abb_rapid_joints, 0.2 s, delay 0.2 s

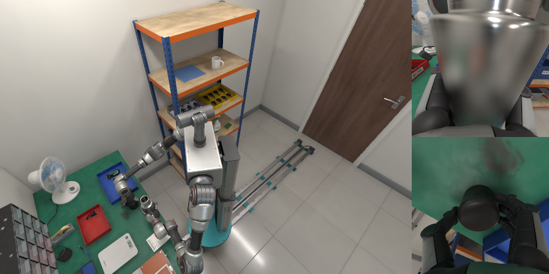R joints 47 2 -53 43 -142 78 -138, 603 -43 794, 0 0 -100, 99 -16 0, 69, tips 0 -47 145, 23 34 147, 0 40 147, -23 31 147. L joints 17 41 -76 102 38 23 81, 458 37 912, 45 -89 0, -89 -45 1, 23, tips 0 24 143, 23 -16 143, 0 -16 143, -23 -18 144. Torso joints 843. Base. Camera 102 701 2237, -8 -68 -72, -99 14 -2
T_ROB_R: MoveAbsJ [47.3,2.1,-53.4,43.1,-142.0,78.0,-138.3], vmax, fine, tool0;
T_ROB_R: g_MoveTo 69.2;
T_ROB_R: Set_thumb [0.0,-46.8,145.1];
T_ROB_R: Set_index [23.0,34.4,146.7];
T_ROB_R: Set_middle [0.0,40.1,146.8];
T_ROB_R: Set_ring [-23.0,31.4,146.7];
T_ROB_L: MoveAbsJ [16.8,40.7,-75.9,101.5,37.8,22.6,81.2], vmax, fine, tool0;
T_ROB_L: g_MoveTo 23.0;
T_ROB_L: Set_thumb [0.0,24.4,142.8];
T_ROB_L: Set_index [23.0,-15.8,143.4];
T_ROB_L: Set_middle [0.0,-16.3,143.4];
T_ROB_L: Set_ring [-23.0,-17.8,143.7];
Set_torso [842.7];
Set_base [0.0,0.0,0.0];

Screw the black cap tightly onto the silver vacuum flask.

T_ROB_R: MoveAbsJ [48.7,5.5,-54.8,53.1,-139.4,84.8,-136.4], vmax, fine, tool0;
T_ROB_R: g_MoveTo 54.3;
T_ROB_R: Set_thumb [0.0,-37.2,145.0];
T_ROB_R: Set_index [23.0,28.8,145.8];
T_ROB_R: Set_middle [0.0,36.4,146.7];
T_ROB_R: Set_ring [-23.0,24.8,145.7];
T_ROB_L: MoveAbsJ [16.5,41.0,-75.3,102.3,38.0,21.4,80.9], vmax, fine, tool0;
T_ROB_L: g_MoveTo 7.7;
T_ROB_L: Set_thumb [0.0,0.7,133.5];
T_ROB_L: Set_index [23.0,-8.7,141.8];
T_ROB_L: Set_middle [0.0,-9.9,142.2];
T_ROB_L: Set_ring [-23.0,-13.2,142.9];
Set_base [-0.2,-0.1,0.0];
